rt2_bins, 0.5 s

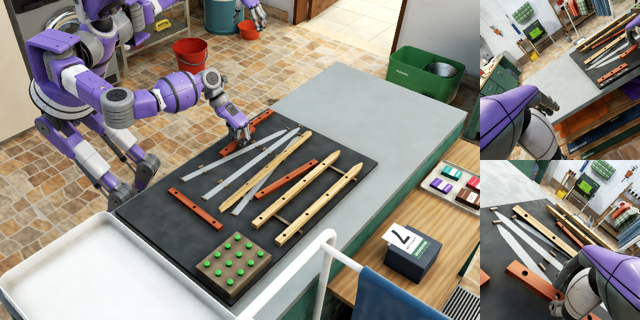R 637 -66 49, 0 -1 -100, 98 -18 0, 15, tips 15 31 124, 23 61 125, 6 61 125, -10 40 61. L 472 387 229, 0 0 -100, -97 25 0, 96, tips 15 12 123, 21 -106 124, 4 -106 125, -13 -107 122. Base. Camera 1139 -1173 1007, -31 69 -65, 91 41 0

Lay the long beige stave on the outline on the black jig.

0 106 132 146 129 128 85 254 128 128 128 128 128 128 128 128 128 128 129 126 128 128 128 128 128 128 0 128 128 128 128 128 128 128 128 128 128 128 128 128 128 128
